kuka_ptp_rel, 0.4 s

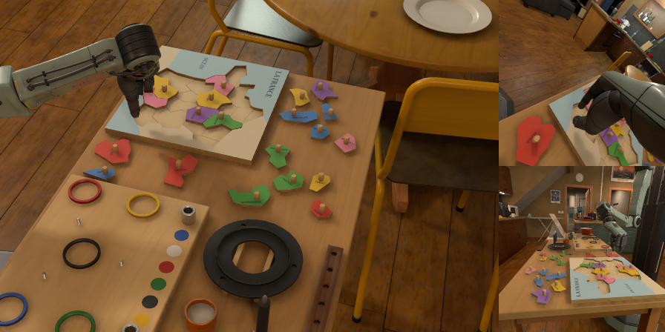R joints -16 0 109 39 -104 -78, 392 218 75, 1 1 -100, -25 97 1, 8, tips 19 37 148, 21 76 150, 8 53 89, -14 48 80. Torso joints 682. Base. Camera 690 -954 1019, -2 73 -68, 100 7 4

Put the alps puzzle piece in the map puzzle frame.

PTP_REL {A1 11.18, A2 -8.22, A3 6.85, A4 -0.19, A5 1.26, A6 0.21}
GRIP(8.4)
